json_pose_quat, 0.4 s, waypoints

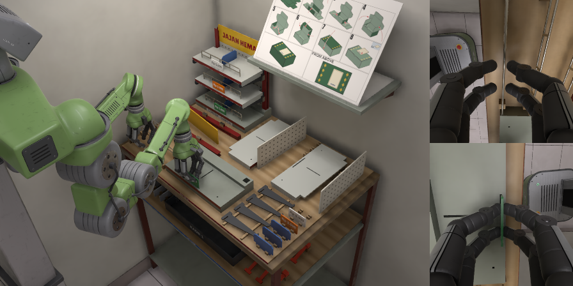R 486 -70 925, -7 -21 -98, -100 7 6, 0, tips 18 -5 146, 18 8 146, -18 6 145, -18 -6 145. L 500 209 932, 0 0 -100, 100 -8 0, 12, tips 18 14 147, 18 -14 147, -18 -14 147, -18 14 147. Base. Camera -279 -987 2062, 53 55 -64, 68 -73 -6
{"right": {"position": [0.486, -0.070, 0.925], "rotation": [0.097, 0.681, -0.724, 0.052], "gripper": 0.000, "thumb": [0.018, -0.005, 0.146], "index": [0.018, 0.008, 0.146], "middle": [-0.018, 0.006, 0.145], "ring": [-0.018, -0.006, 0.145]}, "left": {"position": [0.500, 0.209, 0.932], "rotation": [0.001, -0.736, -0.676, -0.001], "gripper": 0.012, "thumb": [0.018, 0.014, 0.147], "index": [0.018, -0.014, 0.147], "middle": [-0.018, -0.014, 0.147], "ring": [-0.018, 0.014, 0.147]}, "base": [0.000, 0.000, 0.000]}

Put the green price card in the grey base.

{"right": {"position": [0.485, -0.070, 0.923], "rotation": [0.097, 0.684, -0.721, 0.052], "thumb": [0.018, 0.020, 0.129], "index": [0.018, -0.028, 0.121], "middle": [-0.018, -0.027, 0.123], "ring": [-0.018, 0.027, 0.123]}, "left": {"position": [0.501, 0.209, 0.931], "thumb": [0.018, 0.014, 0.146], "index": [0.018, -0.014, 0.146], "middle": [-0.018, -0.014, 0.146], "ring": [-0.018, 0.014, 0.146]}}
